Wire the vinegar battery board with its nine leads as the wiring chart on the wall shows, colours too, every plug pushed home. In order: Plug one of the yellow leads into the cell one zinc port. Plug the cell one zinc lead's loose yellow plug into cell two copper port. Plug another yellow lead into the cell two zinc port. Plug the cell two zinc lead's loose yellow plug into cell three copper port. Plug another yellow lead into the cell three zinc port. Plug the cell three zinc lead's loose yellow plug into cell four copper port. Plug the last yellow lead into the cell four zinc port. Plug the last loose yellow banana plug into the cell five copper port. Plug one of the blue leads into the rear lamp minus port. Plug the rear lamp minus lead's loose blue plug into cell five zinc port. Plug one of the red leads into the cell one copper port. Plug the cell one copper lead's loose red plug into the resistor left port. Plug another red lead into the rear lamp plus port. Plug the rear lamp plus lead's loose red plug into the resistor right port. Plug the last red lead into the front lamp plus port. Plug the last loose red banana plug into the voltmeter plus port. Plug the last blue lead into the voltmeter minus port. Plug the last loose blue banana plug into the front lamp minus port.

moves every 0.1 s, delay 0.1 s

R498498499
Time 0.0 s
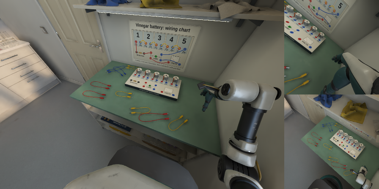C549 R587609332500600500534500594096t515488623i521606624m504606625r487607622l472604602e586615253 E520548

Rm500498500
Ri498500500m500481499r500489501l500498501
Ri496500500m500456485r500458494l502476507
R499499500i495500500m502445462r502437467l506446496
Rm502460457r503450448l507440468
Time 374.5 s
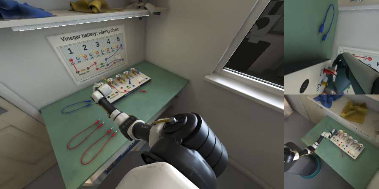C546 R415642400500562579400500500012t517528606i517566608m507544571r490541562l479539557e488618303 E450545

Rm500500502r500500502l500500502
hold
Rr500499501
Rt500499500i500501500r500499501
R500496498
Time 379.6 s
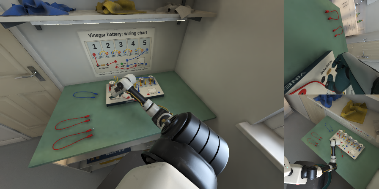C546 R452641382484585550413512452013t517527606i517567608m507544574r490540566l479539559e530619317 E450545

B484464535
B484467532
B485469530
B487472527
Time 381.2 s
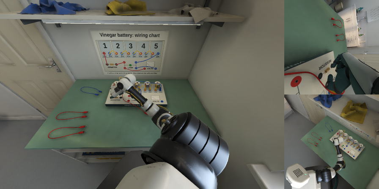C546 R452641382484585550413512452013t517527606i517567608m507544574r490540566l479539559e530619317 E450545

hold
R505498496499499500500
R512498491498498499500
R523498485496495496500
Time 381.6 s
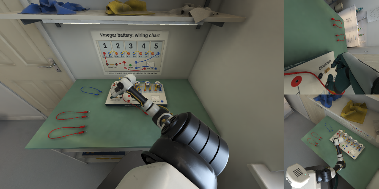C546 R453641382484586549413511452013t517527606i517567608m507544574r490540566l479539559e532619317 E450545

R533498479492492494500
R542497475488487491500
R547497472484484489500
R548497471481481487500
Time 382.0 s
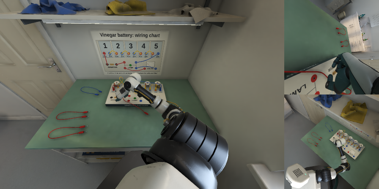C546 R466642374486591538420513441013t517527606i517567608m507544574r490540566l479539559e547612321 E450545

R547497471480481487500
R547498470481481487500
R547500470483482488500
R543503473486486490500
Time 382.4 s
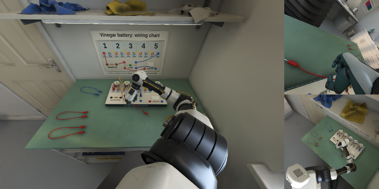C546 R486641361497599511441507419013t517527606i517567608m507544574r490540566l479539559e559599327 E450545

R537507477490490493500
R523511485494495496500
R510511493
R501507498499500499500
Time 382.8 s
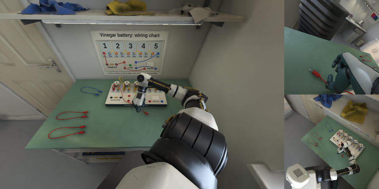C546 R501645351507600497455500411013t517527606i517567608m507544574r490540566l479539559e567592327 E450545

hold
R499499499
hold
R501499499
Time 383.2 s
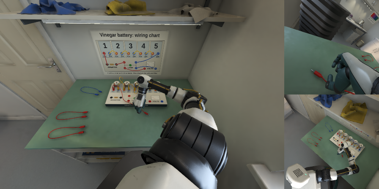C546 R502647351508600496455500411013t517527606i517567608m507544574r490540566l479539559e566593326 E450545

R505501500499501499500
R510504500498503497500
R517511500498506495500
R520517501497507494500
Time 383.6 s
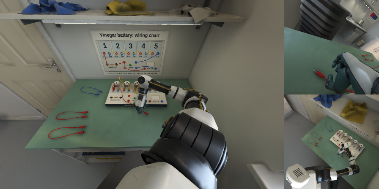C546 R504648351510599494453499412013t517527606i517567608m507544574r490540566l479539559e567592326 E450545

R515521500
R506520499
R500515499500500499500
R499508499
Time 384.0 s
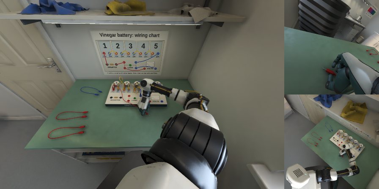C546 R510656351514599491448499415013t517527606i517567608m507544574r490540566l479539559e568595324 E450545

R499505499
R500505499
hold
hold
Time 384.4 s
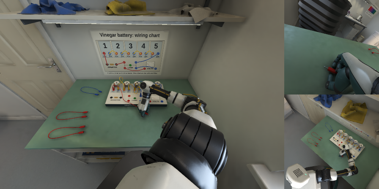C546 R510660351515598490448500415013t517527606i517567608m507544574r490540566l479539559e566599322 E450545

hold
R499500499t500505500i500495500
R498500499
Ri501495500
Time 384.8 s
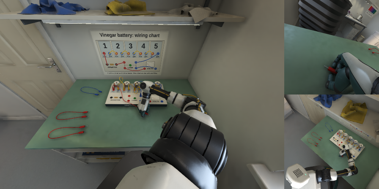C546 R510660351515598491448500415010t518529606i518564608m507544574r490540566l479539559e566599322 E450545

Ri501495500
hold
Rt500502501i500496501
Rt500503501i500496501
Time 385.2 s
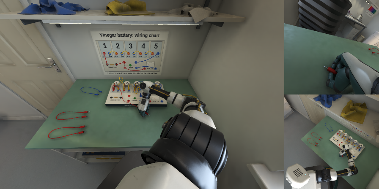C546 R510660351515598491448500415004t518532606i519559607m507544574r490540566l479539559e566599322 E450545

Rt500499500i499500500
Rt500502498i500497498m500500499r500500499l500500499
R499500500t501507496i502493495m500500497r500500497l501500497
R499498500t501512494i502489493
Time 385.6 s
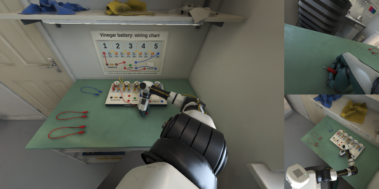C546 R510660351515598491448500415003t518533605i519557607m507544574r490540565l478539559e566600322 E450545

R499495499501500499500t501513494i502488493m500500497r500500497l501501497
R499490499502499497500t501512495i502488494m500500497r500500497l500500498
R498483499504499494500t501507498i501492497m500500497l500500498
R495472502512499489500t502505499i496495498m500500497r500500497l500500498
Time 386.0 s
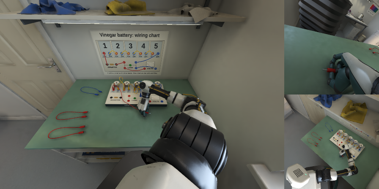C546 R510658351518598493448503415000t516535605i524555607m507544570r491540561l479540555e566599322 E450545

R492463506522499485500t503505498i496494497m500500497l500501498
R488463511529504486500t502506497i499493496m500500497r500501497l500501498
R484467514533509490500m500500497l500501498
R482470517534514497500t501508496i502491495m500500497r499501498
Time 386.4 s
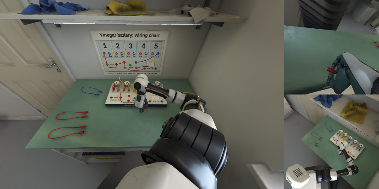C546 R507644356536590523449540424001t518534606i518557608m507544566r491540558l479541553e566597324 E450545

R480470518533517503500t501510495i502490494m500501498r499501499l500501499
R481470518532520507500t501511494i502489493l500501499
R482469516530522510500t502513493i503488492m500501499r500502499
R485466514528523512500t502514493i503486492
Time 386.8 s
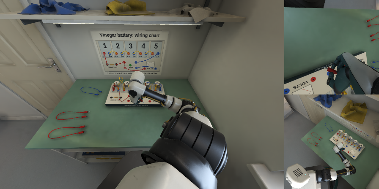C546 R499631365542574552431564465001t518535606i519556607m507545563r490541557l478542551e561604321 E450545

R488463513526523514500
R492459510526524515500i503487492
R495456507525524516500
R497453504523523518500
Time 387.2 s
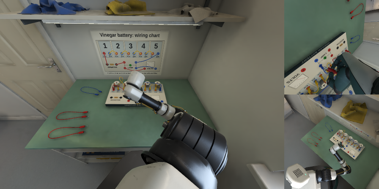C546 R496615370547563562415550514001t518535606i519556607m507545563r490543556l478542551e552615315 E450545

R497455503522523520500
R492469505519524521500
R486490509514523520500
R478516513507519515500
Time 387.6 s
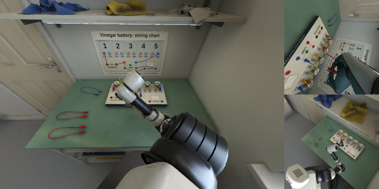C546 R493600373550560562417515553001t518535606i519556607m507545563r490543556l478542551e535624309 E450545

R472536516502514509500
R469545516500509504500
R468545516500505501500
R466544515500503499500
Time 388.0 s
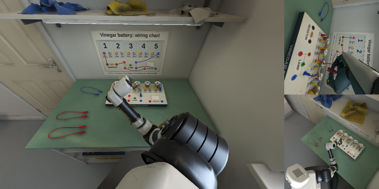C546 R483615379554565554428503569001t518535606i519556607m507545563r490543556l478542551e519630297 E450545

R463542514501501499500
R457537511502500499500
R453531507503499499500
R448523503503498500500
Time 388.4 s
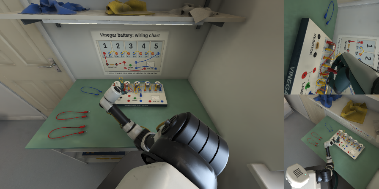C546 R466631385556563553429503571001t518535606i519556607m507545563r490543556l478542551e506631291 E450545

R447518500503498501500
R453514499
R463512499501499500500
R475508499
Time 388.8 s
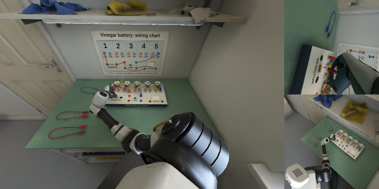C546 R446639386555562556429501570001t518535606i519556607m507545563r490543556l478542551e492626288 E450545

R484505498t502512494i502488493
R491502498t502507497i502492496
R494500499t501505498i500494497
Ri498494496
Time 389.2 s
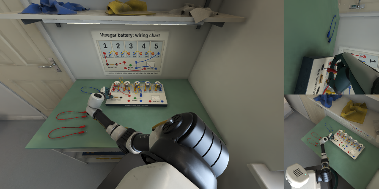C546 R440642386555562556428501570001t518535606i521556608m507545563r490543556l478542551e487623288 E450545

hold
Rt501506497
hold
hold
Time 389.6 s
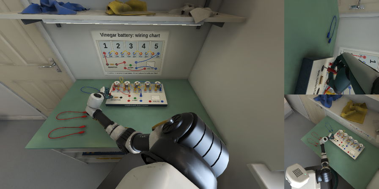C546 R439642386555562556428500569002t518534606i519557608m507545563r490543556l478542551e486623289 E450545

R502499500
R504500501
R505501501
R505500501
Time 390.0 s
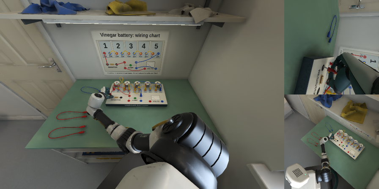C546 R440643386555562556428500569002t518534606i519557608m507545563r490543556l478542551e487623289 E450545

R504500502
R503500504
R502500504
R501500504
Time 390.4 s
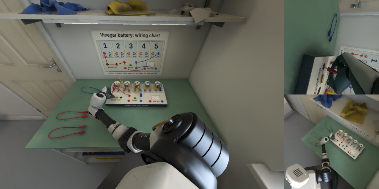C546 R442644388555562556428501569002t518534606i519557608m507545563r490543556l478542551e488624290 E450545

R501500503
R501500503
R502500503
R502501503
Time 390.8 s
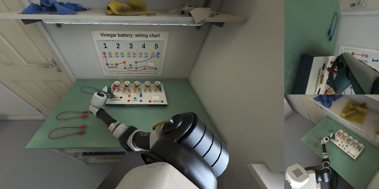C546 R442644390555562556428500570002t518534606i519557608m507545563r490543556l478542551e488623291 E450545

R502500503
R501500503
R500501502
R500502500
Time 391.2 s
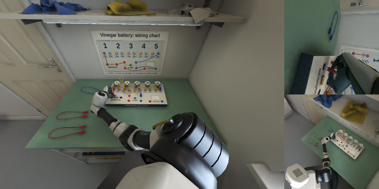C546 R442645392555562556428501569002t518534606i519557607m507545563r490543556l478542551e489623293 E450545

R499500497t502507496i502492496
R497498494t502509496i502491496
R496496493t502505497i501494497
R497496493t502507497i501492496
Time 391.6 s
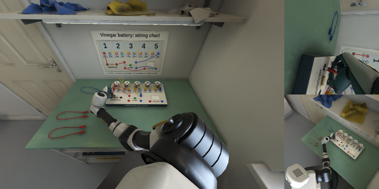C546 R441645391555562557428500569001t517535606i520557608m507545563r490543556l478542551e488623292 E450545

R497498493t502506497i501493496
R496499493t502507497i501492496
R496500492t502509496i501490495
R497500493t502510495i501489493
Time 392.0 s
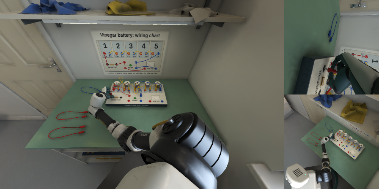C546 R440645388555562556428500569001t518535606i520557608m507545563r490543556l478542551e487623291 E450545

R498499495t501512494i501488492
Rt501510495i501489493
Rt500507497i501492496
Rt500508496i500491495
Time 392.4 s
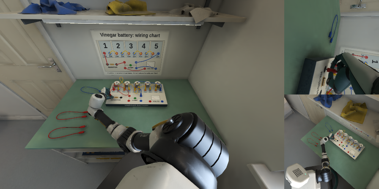C546 R439645387555562556428500570001t519535606i520557608m507545563r490543556l478542551e487623290 E450545

Rt500507497i500492496
hold
hold
hold
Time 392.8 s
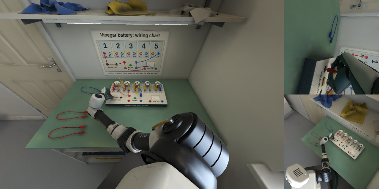C546 R439645387555562556428500569002t518534606i518557608m507545563r490543556l478542551e487623290 E450545

hold
hold
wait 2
R500496498
R500494498
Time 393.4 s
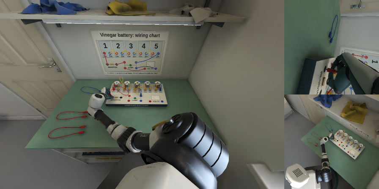C546 R439645387555562556428500569002t518534606i518557608m507545563r490543556l478542551e487623290 E450545

R500492499
R500492499
R501492498
R501493499
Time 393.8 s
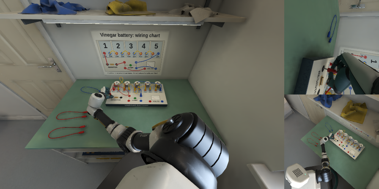C546 R439643387555562556428500569002t518534606i518557608m507545563r490543556l478542551e487623290 E450545

R500495499
hold
hold
hold
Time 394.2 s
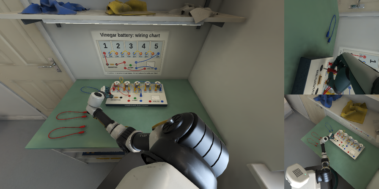C546 R439641387555562556428501569002t518534606i518557608m507545563r490543556l478542551e486623290 E450545

hold
hold
hold
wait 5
R499497495502500502500
